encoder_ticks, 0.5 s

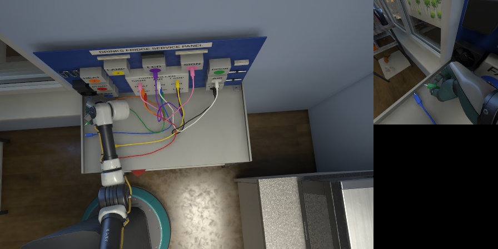R joints 35 1 63 41 -80 -10, 562 -92 38, -33 49 -81, 91 39 -14, 2, tips 15 34 124, 16 58 126, 7 45 65, -10 41 58, -22 41 53. Torso joints 440. Base. Camera 248 -440 1270, 17 -3 -98, -19 -98 0
2447,2060,2765,2511,1137,1931,2,15,34,124,16,58,126,7,45,65,-10,41,58,-22,41,53,440,0,0,2048

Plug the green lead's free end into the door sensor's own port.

2300,2170,3144,2562,954,2221,0,17,46,121,18,47,122,7,45,64,-10,43,56,-22,41,52,440,0,0,2048
